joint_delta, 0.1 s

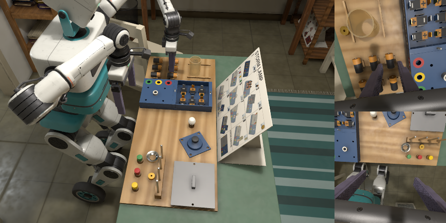R joints -28 134 66 115 -44 96 -118, 316 -197 284, 0 0 -100, 0 -100 0, 128. L joints 126 45 -125 116 109 -73 65, 404 211 87, 0 0 -100, 9 -100 0, 39. Torso joints 257. Base. Camera 604 -866 1049, -13 63 -77, 98 19 -2

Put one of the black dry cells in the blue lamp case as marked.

R500501500499501502500500 L457509514506461508519500 T499 B500500500
